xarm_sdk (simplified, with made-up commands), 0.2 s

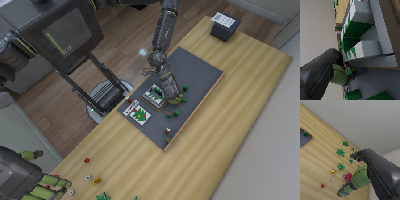R 479 -335 274, 0 0 -100, 100 0 0, 96, tips 15 -12 123, 21 106 124, 4 106 125, -13 107 122, -28 104 102. L 581 141 23, 57 36 -74, -54 84 0, 4, tips 15 -33 124, 16 -60 125, 6 -44 71, -10 -40 63, -21 -39 57. Base. Camera 673 -151 672, -28 28 -92, 77 64 -4
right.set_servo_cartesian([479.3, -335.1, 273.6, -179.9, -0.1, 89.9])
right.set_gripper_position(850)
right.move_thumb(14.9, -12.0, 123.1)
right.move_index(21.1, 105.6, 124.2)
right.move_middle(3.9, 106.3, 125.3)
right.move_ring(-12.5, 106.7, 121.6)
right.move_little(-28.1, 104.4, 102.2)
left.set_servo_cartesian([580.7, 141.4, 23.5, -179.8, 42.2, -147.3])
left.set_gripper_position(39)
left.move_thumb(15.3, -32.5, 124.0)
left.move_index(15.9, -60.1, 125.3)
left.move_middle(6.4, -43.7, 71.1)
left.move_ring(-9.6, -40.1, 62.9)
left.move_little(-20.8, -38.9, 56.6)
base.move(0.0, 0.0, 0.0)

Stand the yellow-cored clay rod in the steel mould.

right.set_servo_cartesian([479.1, -335.1, 273.6, -179.9, -0.1, 89.9])
left.set_servo_cartesian([580.7, 140.9, 24.9, -179.8, 42.2, -147.3])
left.set_gripper_position(0)
left.move_thumb(15.4, -35.8, 123.3)
left.move_index(16.0, -56.8, 124.6)
left.move_middle(6.3, -43.7, 69.8)
left.move_ring(-9.6, -40.2, 61.7)
left.move_little(-20.7, -39.3, 55.8)
